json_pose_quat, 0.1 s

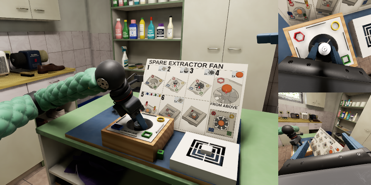R 692 -211 1265, 35 93 -7, 88 -30 37, 110. L 586 116 961, 43 -17 -89, -37 -93 0, 40. Camera 134 -225 1263, 76 57 -32, 60 -80 -2
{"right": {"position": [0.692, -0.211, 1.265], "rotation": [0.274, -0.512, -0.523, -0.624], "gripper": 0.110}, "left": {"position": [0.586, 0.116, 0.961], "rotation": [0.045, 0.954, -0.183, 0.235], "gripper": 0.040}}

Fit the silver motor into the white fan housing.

{"left": {"position": [0.586, 0.118, 0.960], "rotation": [0.047, 0.952, -0.187, 0.238], "gripper": 0.000}}
